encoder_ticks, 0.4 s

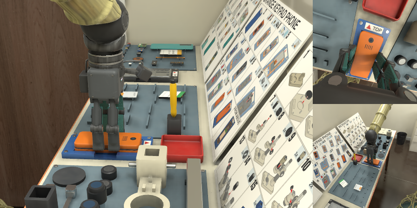R joints 110 39 48 124 -92 -57 79, 581 -136 31, -1 0 -100, 0 -100 0, 55. Torso joints 677. Base. Camera 726 -852 404, -6 92 -39, 100 7 0
3302,2489,2591,3455,1004,1397,2949,55,677,0,0,2048

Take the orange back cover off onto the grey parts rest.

3305,2490,2591,3457,1006,1396,2949,45,677,0,0,2048
